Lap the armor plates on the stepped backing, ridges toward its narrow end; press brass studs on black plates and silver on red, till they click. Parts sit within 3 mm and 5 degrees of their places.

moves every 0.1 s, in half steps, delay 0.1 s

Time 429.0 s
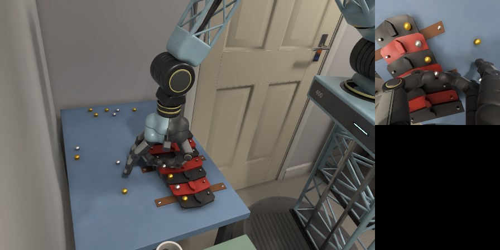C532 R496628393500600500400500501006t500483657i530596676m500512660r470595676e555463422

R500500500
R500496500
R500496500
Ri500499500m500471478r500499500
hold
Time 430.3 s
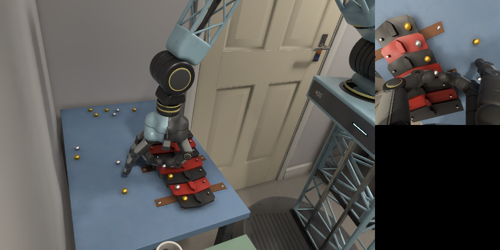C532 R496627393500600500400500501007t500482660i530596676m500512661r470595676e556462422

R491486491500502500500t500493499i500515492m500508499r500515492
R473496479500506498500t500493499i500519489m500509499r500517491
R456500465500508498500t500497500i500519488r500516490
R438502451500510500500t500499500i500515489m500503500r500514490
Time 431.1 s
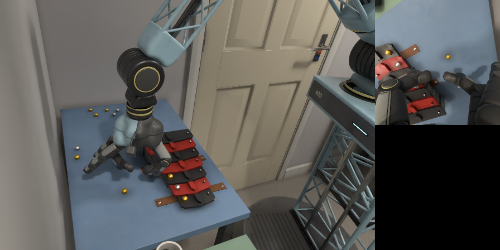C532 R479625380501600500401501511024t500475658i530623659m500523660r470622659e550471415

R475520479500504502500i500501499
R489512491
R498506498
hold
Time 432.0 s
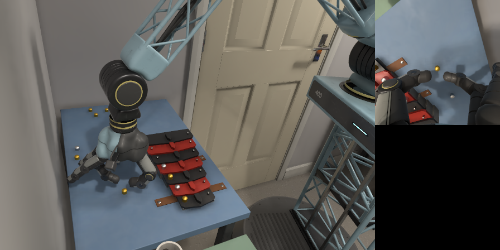C532 R472629375500600500401500514024t500475658i530624657m500523660r470624657e546477410

R498518502t500502499i500500501m500497499r500499501
R498524502t500501500i500501500m500499500r500500499
R498522502t500501500
R498520500498500500500r500501499
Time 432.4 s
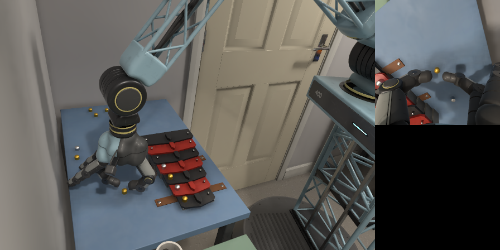C532 R472633375500600500401500514021t500476658i530625657m500521660r470623658e544479410

R498516500m500498500
R500512500t500504500m500495500
R502506500t500505500
Rm500495500
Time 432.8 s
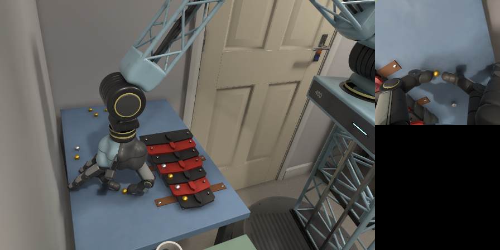C532 R472637375500600499401500514017t500478658i530625657m500518660r470625657e543482410

Rt500504500m500495500
Rt500503500m500495500
Rt500504500m500495500
Rt500499499m500499499
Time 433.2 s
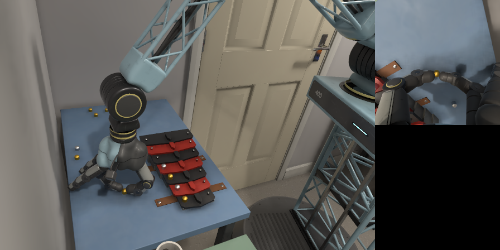C532 R472637375500600499401500514008t500482658i530625657m500513660r470625657e543482410

Rt500502498i500498502m500495497r500498502
R500500500i500495504r500493506
R502488500t500503498i500494505r500493506
R502472500i500495504m500495498r500494505
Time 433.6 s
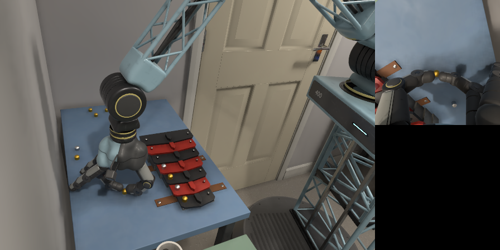C532 R472637375500600499401500514006t500482658i530621660m500512660r470621660e543482410

R506446503500498500500t500504498i500493505r500494505
R512430513500496500500i500492506m500494497r500494505e527452527
R522432530500492500500t500505498i500492506m500493497r500495504e530446537
R534450548500488500500i500492505m500492496r500498502
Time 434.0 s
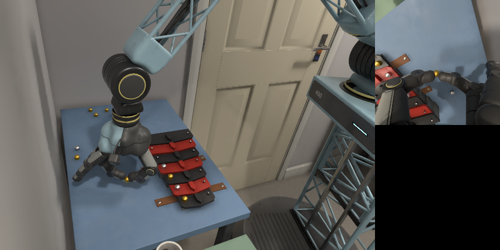C532 R474624377499600499401499512006t500482658i530613666m500512660r470614666e547475413

R548474569500484498500t500506497i500494504m500491496
R558490582500480498500t500507497i500494503m500490495r500499501
R556500582502480500500t500507496i500493504m500489494r500499501
R548502569502484500500t500508496i500493504m500488494r500498501
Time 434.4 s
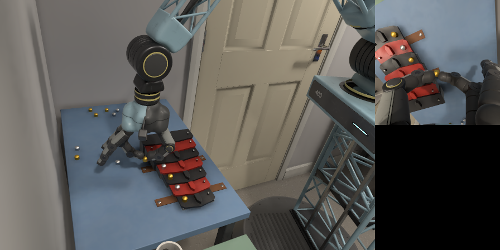C532 R485620392500600499400499499006t500483658i530605671m500512660r470611668e554464423

R534504546502490498500i500493504
R520504530500494498500
R510502513i500496502m500488493r500501499
R502500504
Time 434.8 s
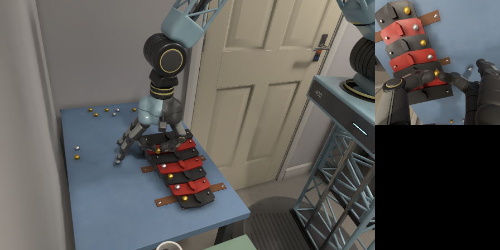C532 R491620401500600499400500492006t500483658i530598675m500512660r470605672e557460429

hold
Ri500498501
hold
hold
hold
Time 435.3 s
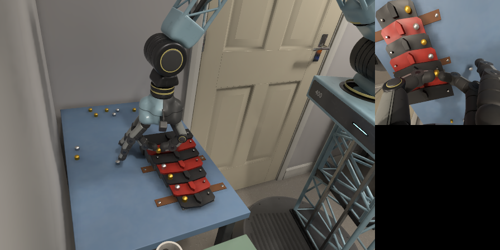C532 R492620401500600500400500492006t500483658i530595676m500512660r470603674e557459430

R498506500
R498514500
R498518500
R500516502
R500514502
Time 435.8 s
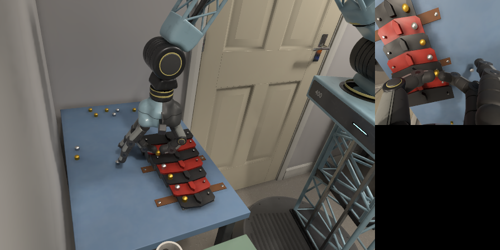C532 R491623401500600500400500492006t500483658i530595676m500512660r470603674e556461429

R500512500
R500512500
R500510500
hold
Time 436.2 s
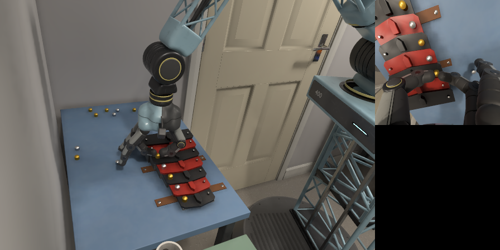C532 R491626401500600500400500492006t500483658i530595676m500512660r470603674e554463429

hold
R500502500t500510494i500501499m500485491r500506496
R500504500t500516490i500503498m500477484r500507495
R500510500t500518488i500502499m500474481
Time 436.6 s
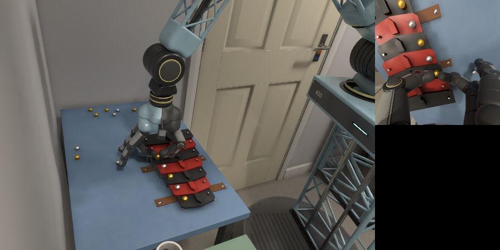C532 R491626401500600500400500492006t500483658i530595676m500512660r470603674e554463429

R500516500t500519488m500473481r500506496
R500522500i500499500m500472481
R500526500m500471480r500505497
hold
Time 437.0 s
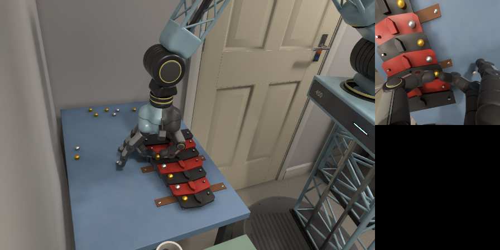C532 R491627401500600499400500492006t500483658i530597675m500512660r470604673e553464428

Ri500499501r500503498
R500514500
R500506500
R500500500
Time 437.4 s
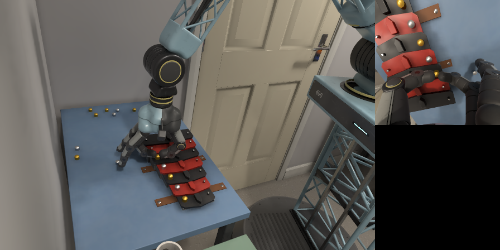C532 R491627401500600499400500492006t500483658i530596676m500512660r470608671e553464429

R500496500i500499500r500499500
R500496500
Rt500519487m500471478r500498501
Rr500495503
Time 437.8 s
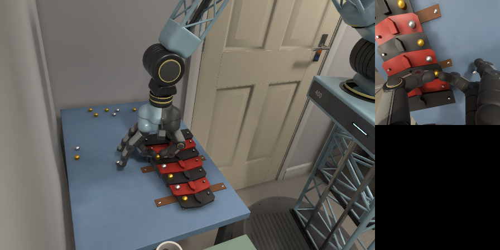C532 R491626401500600499400500492005t500483659i530594676m500511661r470606671e554463429

hold
Rt500515490m500477484r500497502
R500500500t500505497m500491495r500502499
Rt500499500m500500501r500504498
Rm500501500r500503498
R500498500t500499500
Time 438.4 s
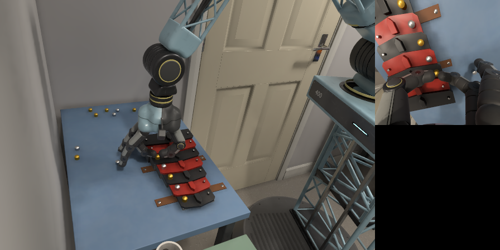C532 R491626401500600499400500492005t500482659i530594676m500511661r470606672e554463429

R502488500t500498500m500502500
R500478500500498500500t500496500i500502499m500504500r500502499
R496480500500496500500t500494499i500514493m500508499r500509494
R490490501500492500500t500492499i500520489m500510499r500512491
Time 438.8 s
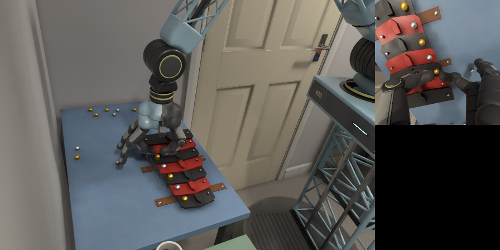C532 R491623401500600499400500491011t500480659i530595676m500514661r470607671e555462429

R478496501502482500500t500495499i500520488r500510492
R464498502500470500500t500498500i500516489m500504500r500511491
R448502500500456500500i500511491
R432502504500448500500i500507494r500506495
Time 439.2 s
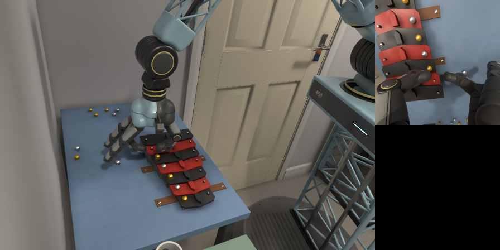C532 R485622401500600500403500474025t500475658i530619662m500522660r470620661e554463431

R426502500500444500500e460548539
R426506500500442500500i500503497
R434516502500448500500i500505496
R448526500500458502500
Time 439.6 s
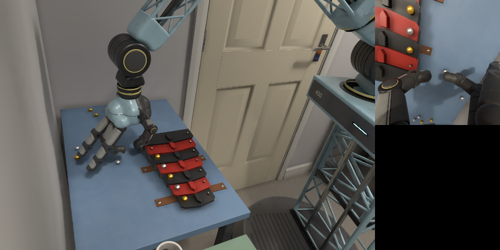C532 R469623402501600500423501437024t500475658i530620661m500522660r470624657e546473439

R466528500500472502500
R478524502500482502500
R490516501
R498508498
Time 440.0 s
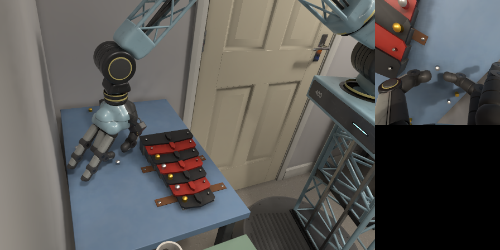C532 R462629402500600500437500423024t500475658i530623659m500522660r470624657e540482441

hold
hold
hold
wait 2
R500508502t500501499m500499499
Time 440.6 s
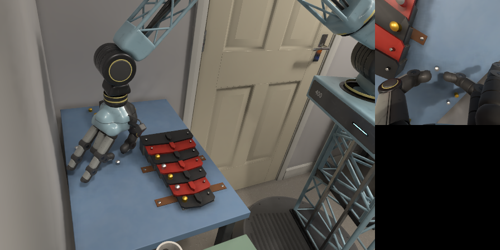C532 R462630402500600500436500423024t500475658i530623659m500522660r470624657e539483441

R498518502t500503499i500500499m500495498r500498502
R498524502t500501500i500502498m500499500r500501500
R498522502t500503499i500500499m500496499r500497502
R500518502t500501500i500503497m500501501r500501499
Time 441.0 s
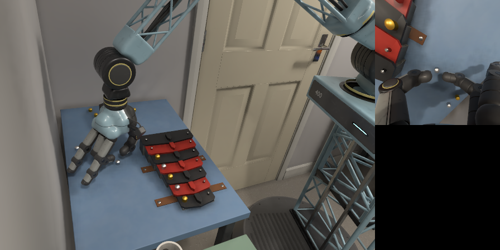C532 R462633402500600500436500423020t500476658i530621661m500520659r470624658e538485441

R500516500i500504496m500499501
R500512500t500504501m500497501
R500506500m500496500
R500502500t500505500m500495500
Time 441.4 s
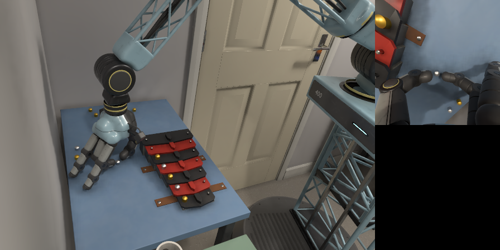C532 R462636402500600500436500423018t500478658i530619662m500519660r470622660e537487440

Rt500504500m500495500
Rt500504500m500495500
Rt500504500m500495500
Rt500500499m500499499
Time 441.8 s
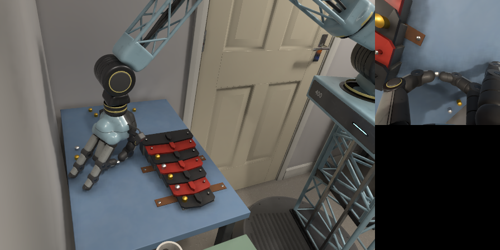C532 R462637402500600500436500423008t500482658i530619662m500513660r470622659e537487440

Rt500502498i500504497m500495497r500501499
R500500500i500501499r500499501
R502488500t500503498i500499500m500495498r500497502
R502472498i500497502r500497502
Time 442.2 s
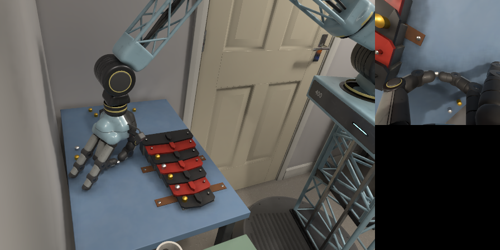C532 R462637402500600500436500423006t500483658i530621660m500512660r470621660e537487440

R506446499500502500500t500504498i500493505m500494497r500496503
R512426503500504500500i500492506m500493497r500492506
R529428509500512500500t500505497i500492506m500492496
R544444515500520500500t500506497i500492505m500491496r500492505
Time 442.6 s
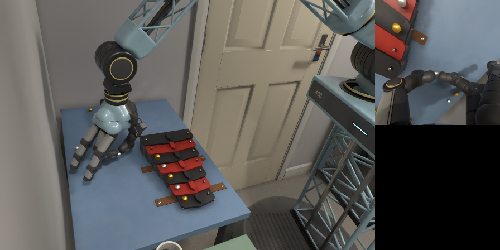C532 R463626402500600500435500424006t500483658i530615665m500512660r470616664e541480441

R563468519500528498500i500492505m500490495r500493504e541446509
R575486524500532498500t500507496i500493504r500493504
R573498522500530498500t500508496i500492504m500489494r500492505
R560502517500526498500i500493504m500488494r500492505
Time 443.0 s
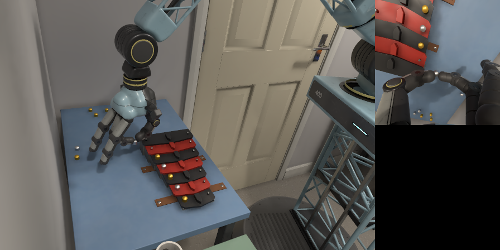C532 R476618406499600500422500438005t500483658i530605671m500512660r470607670e551467442

R542504513500520498500i500493503r500492504
R525504509500512498500
R512502503i500496502m500488493
Rt500508495r500498501
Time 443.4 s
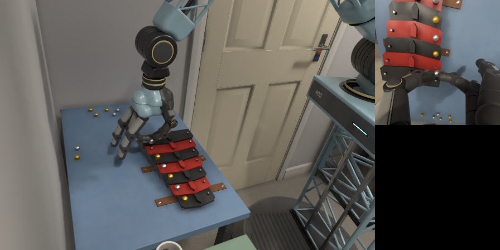C532 R486619409500600500413500450005t500483659i530597675m500512660r470597675e555462441

hold
R500500500500500500500
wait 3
R498506500
R496512500
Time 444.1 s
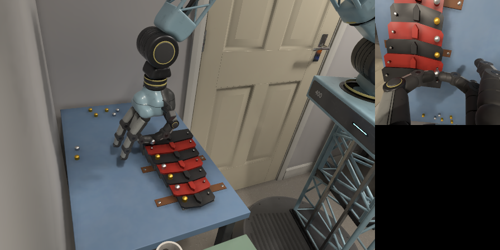C532 R486619409500600500413500450005t500483659i530595676m500512660r470595676e555462441

R498516500
R500516500
R500514500
R500512500
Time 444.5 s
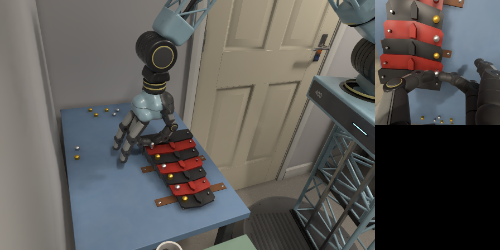C532 R486622409500600500413500450005t500483659i530595676m500512660r470595676e553464441

R500510500
R500508500
R500506500
hold
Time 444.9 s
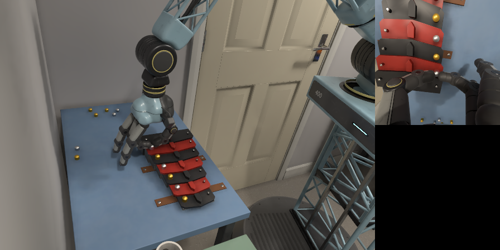C532 R486624409500600500413500450005t500483659i530595676m500511660r470595676e552465440

hold
Rt500510494i500501499m500485491r500501499
R500504500t500516490i500503498m500477484r500503498
R500508500t500518488i500502499m500473480r500502499
R500516500t500519488i500501500m500472480r500501500
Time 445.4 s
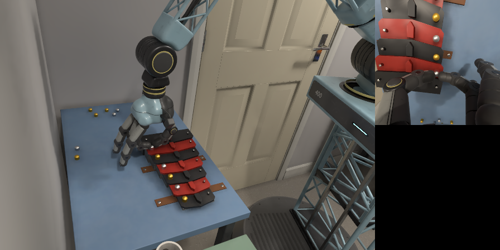C532 R486625409500600500413500450005t500483658i530596675m500512660r470596675e552465440

R500522500i500499501m500471479r500498501
R500526500i500498501m500471480
hold
hold
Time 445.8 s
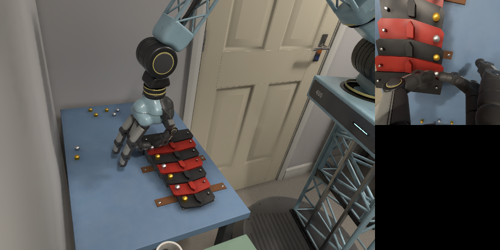C532 R486625409500600500413500450006t500483658i530596676m500512660r470596676e552466440

R500514500
R500506500
R500500500
R500496500
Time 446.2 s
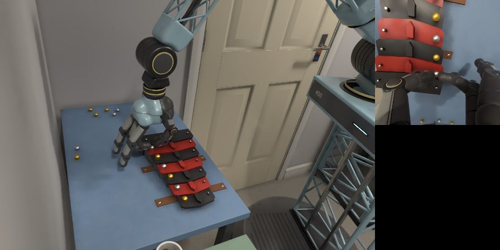C532 R486625409500600500413500450005t500483658i530595676m500511660r470595676e552465440

R500496500
R500496500
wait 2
R500500500t500510494m500484490
Rt500500499m500499500
Rt500499500m500501500
R500498500t500499500
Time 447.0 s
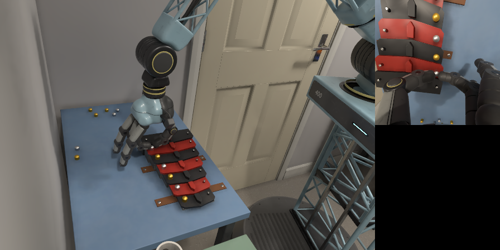C532 R486625409500600500413500450005t500483659i530595676m500511661r470595676e552465440

R500488500t500499500m500502500
R500478502t500498500m500502500
R496478504500498500500t500495499i500507497m500506499r500507497
R489488509500496500500t500493499i500516491m500508499r500518490
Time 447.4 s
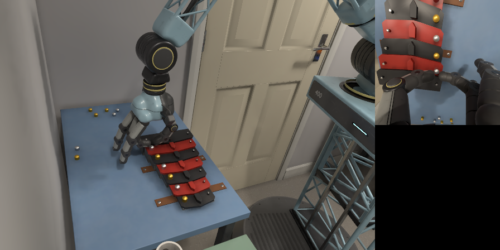C532 R486622409500600500413500450008t500481659i530595676m500513661r470595676e553464440

R474496523500490500500t500493499i500517490m500509499r500520488
R462500537500482500500t500496500i500516489r500518488
R444500555500474500500i500514490r500513490
R431500566500468500500i500510492r500509493
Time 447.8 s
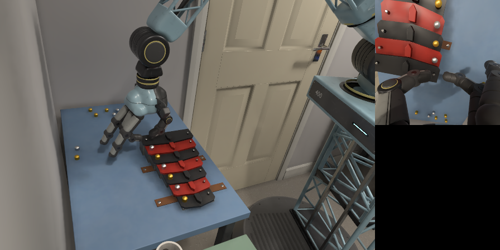C532 R480621415500600500419500442024t500475658i530614665m500522660r470617663e552465445

R420500578500466500500i500508494
R417502582500464500500r500503498e472554570
R415502582500464502500t500501500
R415500582500464502500
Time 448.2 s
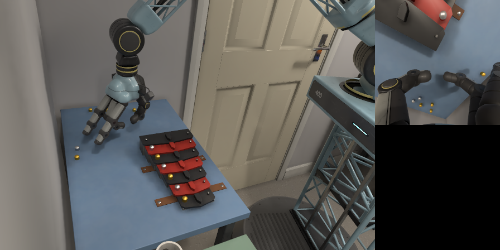C532 R462621432501600500437500422025t500475658i530625657m500523660r470625657e547475458

R415498580500464502500
R415502582500464500500r500502498
R417506580500466500500r500502498
R420512576500466502500
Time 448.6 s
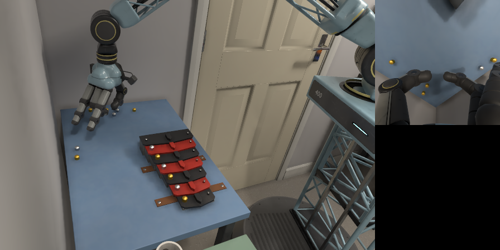C532 R444621450501600499460500408024t500475658i530625657m500523660r470623658e541489470

R433524564500470502500
R446534553502474502500
R463534532502482502500
R478528519500490504500
